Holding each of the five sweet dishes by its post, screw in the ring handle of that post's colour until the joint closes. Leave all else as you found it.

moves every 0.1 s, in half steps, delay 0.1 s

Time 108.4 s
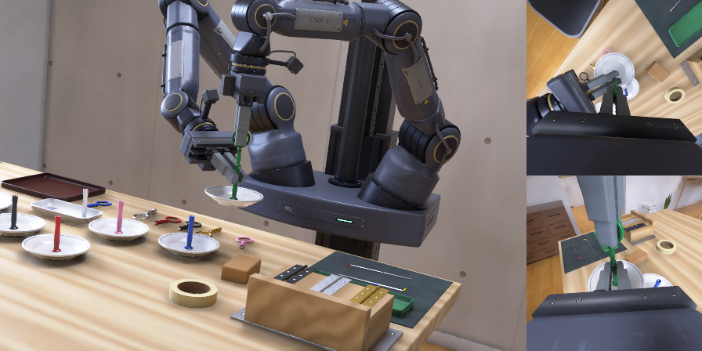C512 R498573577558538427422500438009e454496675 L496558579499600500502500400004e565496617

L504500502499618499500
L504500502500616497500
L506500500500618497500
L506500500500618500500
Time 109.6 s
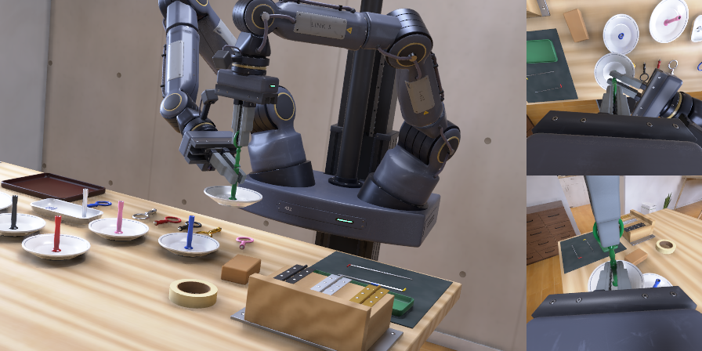C512 R497573577557538427422500438009e454496675 L496558579500600500423500564004e569501609

L503500500500500500540
L503498503500500500527
hold
hold
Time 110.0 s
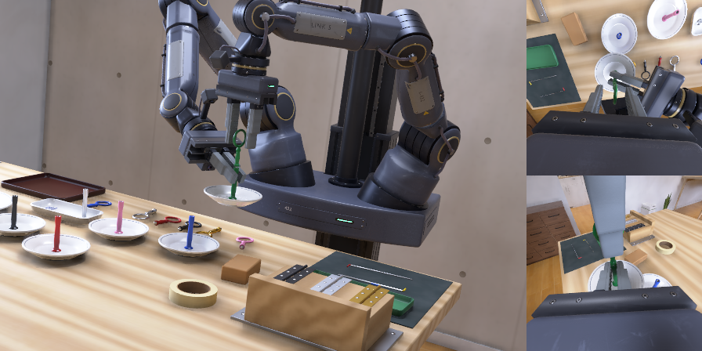C512 R497573577557537427422500438009e454496675 L496558579500600500425500566045e569501609

hold
L501498501500454500500
L501498501500406500500
L501498501500384500500
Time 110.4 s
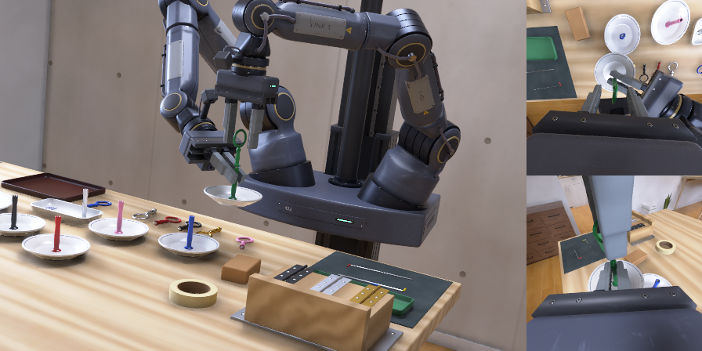C512 R497573577558537427422500438009e454496675 L496558579500600500409500541045e568501610

L503498500499382501500
L503498500499382501500
L503498503500382500500
L503498503501380501500
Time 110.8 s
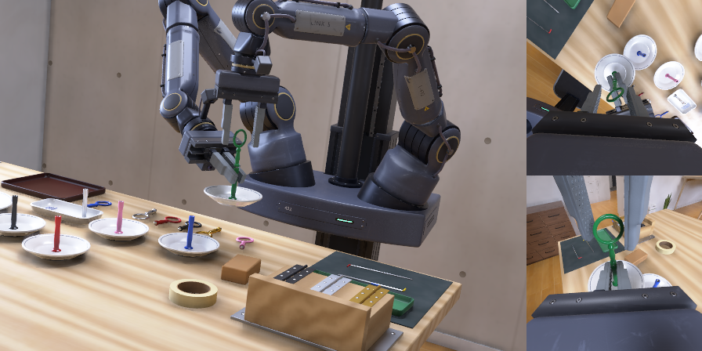C512 R497573577558537427422500438009e454496675 L496558579500600500409500459045e567498613

L501498501500382500500
L503498500500384500500e494498508
L504500502500382500500
L504498502501384501500
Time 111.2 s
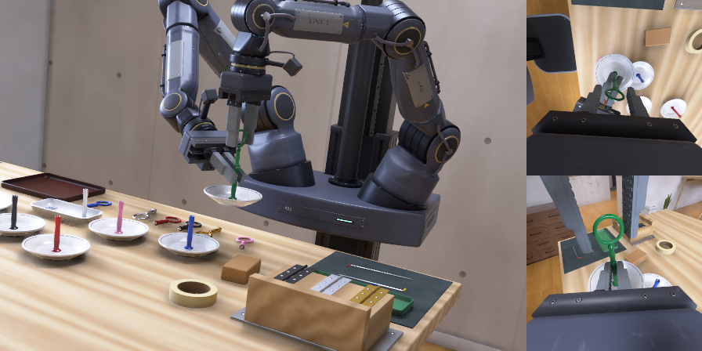C512 R497573577558537427422500438009e454496675 L496558579500600500469500405045e566497616

L503498500500382500500
L501498501500386500500
L501500501500382500500
L503498503501380501500
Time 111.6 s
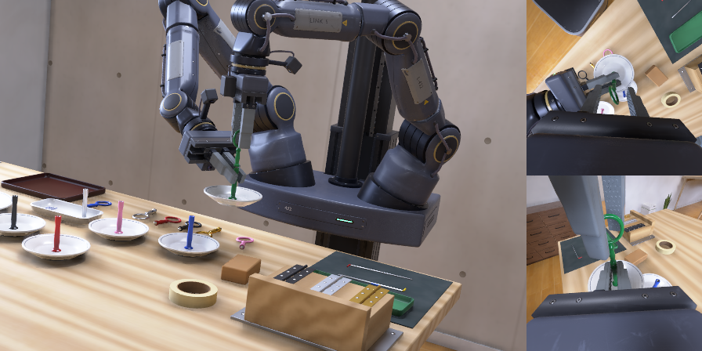C512 R497573577558537427422500438009e454496675 L496558579500600500549500413045e564495619

L504498502500382500500
L504498502500384500500
L501498501499382501500
L501498501499382501500
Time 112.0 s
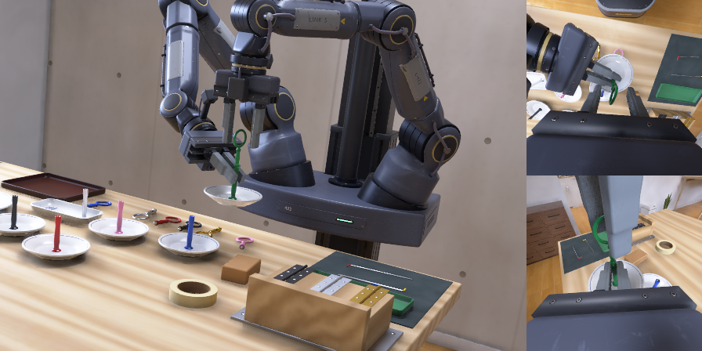C512 R497573577558537427422500438009e454496675 L496558579500600500595500469045e562494622

L503498500501382501500
L503498500501382501500
L504498502500384500500
L503498503500382500500
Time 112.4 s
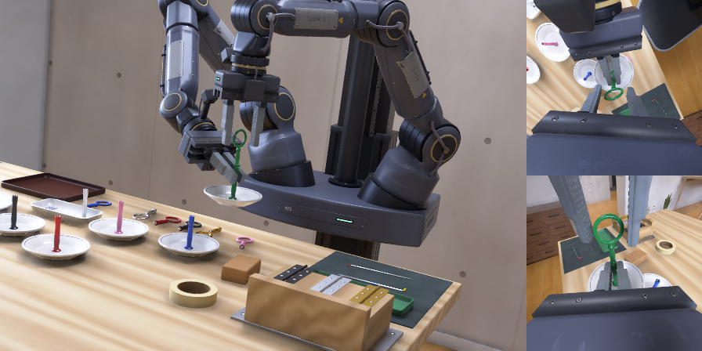C512 R497573577558537427422500438009e454496675 L496558579500600500582500558045e559494627

L503500503500382500500
L501498501499384501500
L503498500499384501460
L503498500501382501460
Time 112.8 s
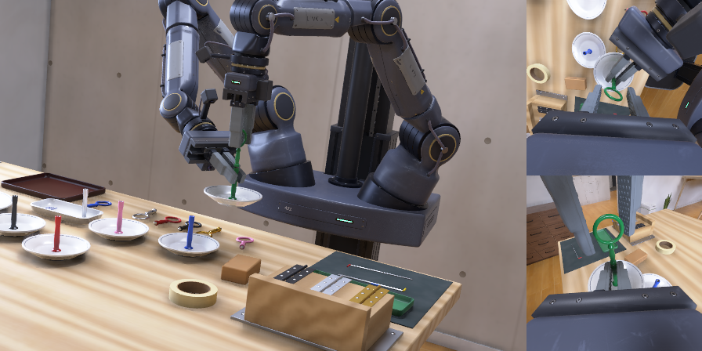C512 R497573577558537427422500438009e454496675 L496558579500600500511500599045e556494631

L504500502501392501460
L503498503500432500500
L503498503500474500500
L501498501500494500471
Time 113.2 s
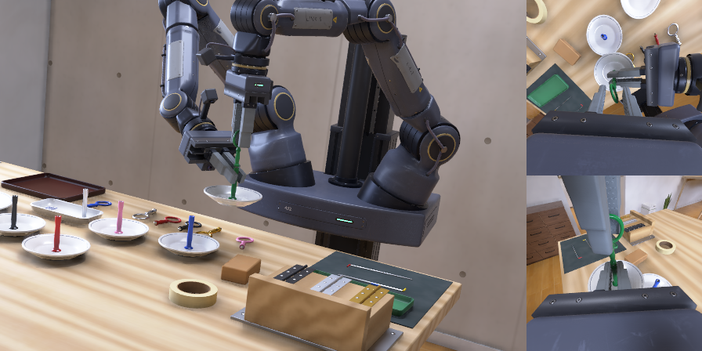C512 R497573577558537427422500438009e454496675 L496558580500600500460500592015e554494633

hold
hold
hold
L503498500499548501500
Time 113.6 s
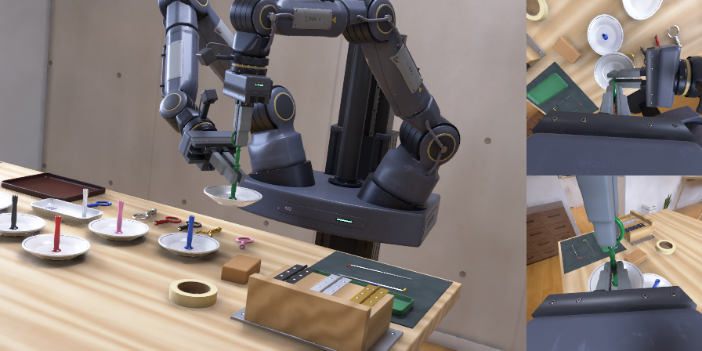C512 R497573577558537427422500438009e454496675 L496558579500600500460500591004e554494633

L503498500499594501500
L504498502500616500500
L504500502500616500500
L503500503500616500500
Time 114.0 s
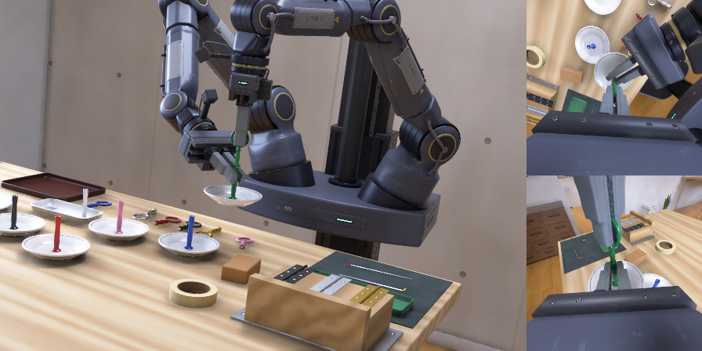C512 R497573577558537427422500438009e454496675 L496558579500600500521500598004e556494630

L503500503500616500500
L503498503501618499500
L503498503501618499500
L503500503501616499500
